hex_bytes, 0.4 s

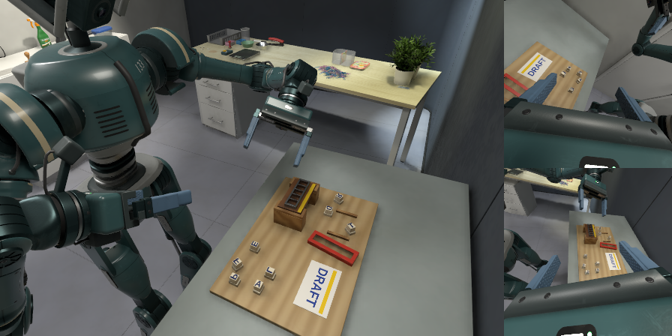R -163 332 357, 57 44 70, 82 -37 -43, 110. L 30 404 573, -38 56 -74, -92 -28 26, 110. Base. Camera 675, -2 61 79, 100 4 0

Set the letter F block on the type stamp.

8008008008008008000008638B9C5062C66CBA2000800800800
